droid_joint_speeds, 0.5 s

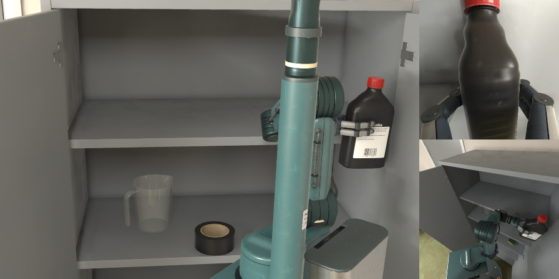R joints 90 -56 -6 135 -84 97 -141, 72 -421 401, -69 -72 0, -72 69 0, 50, tips 0 -35 122, 10 30 123, -10 30 123. Torso joints 968. Camera -444 832 786, 59 -74 -32, -78 -63 2

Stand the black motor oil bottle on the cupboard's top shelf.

[-0.08, 0.14, -0.03, -0.57, -0.22, -0.07, -0.56, 0.66, 0.000, 0.000, 0.000, 0.000, 0.000, 0.000, 0.000, 0.000, 0.000, 0.000]
